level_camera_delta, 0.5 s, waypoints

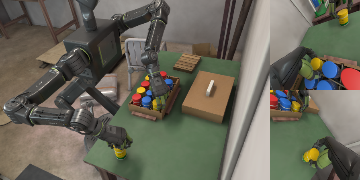R -144 748 538, 0 100 0, 100 0 8, 40, tips 15 17 124, 24 72 125, 6 73 125, -10 40 64, -22 40 58. L 31 745 768, 0 100 0, -33 0 94, 55, tips 15 -12 124, 24 -82 125, 6 -82 125, -10 -40 63, -22 -39 58. Base. Camera 821, -7 65 76, 99 10 0

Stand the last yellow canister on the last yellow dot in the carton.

R505464508500500500484t501518497i499492499m500491498r500500495l501500496 L515469504500495500501t500500500i500500500m500499500r500500503l500500502 B500500500
